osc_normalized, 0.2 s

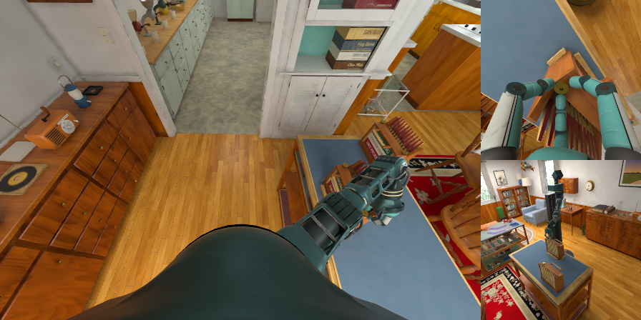R 335 -494 1064, 0 -6 -100, 94 33 -2, 29, tips 0 -21 151, 22 13 153, -19 11 152. Base. Camera 104 1 1726, 59 1 -81, 1 -100 0

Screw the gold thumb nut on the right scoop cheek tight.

[0.000, 0.002, 0.001, -0.001, 0.014, 0.248, 0.70, 0.000, 0.012, 0.008, -0.022, -0.016, 0.000, 0.020, -0.015, 0.008, 0.000, 0.000, 0.000]
